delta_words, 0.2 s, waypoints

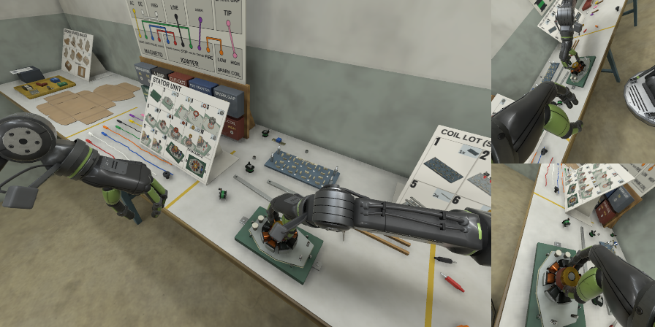R 92 510 324, -1 100 1, -46 -1 89, 35, tips 14 20 124, 24 70 125, 6 71 125, -10 41 57, -22 41 52. L -215 376 276, -1 100 -1, -96 -1 -26, 33, tips 15 -23 124, 24 -70 125, 6 -71 125, -10 -40 66, -22 -39 59. Base. Head 6 41. Camera 1382, 0 66 75, 100 0 0

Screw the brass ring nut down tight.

R right 0 cw 7 close 14t505534489i498483495m499483493r500502499l500501499 L right 0 close 1t500500500m500499500r500500499l500500499 B500500500 E501500
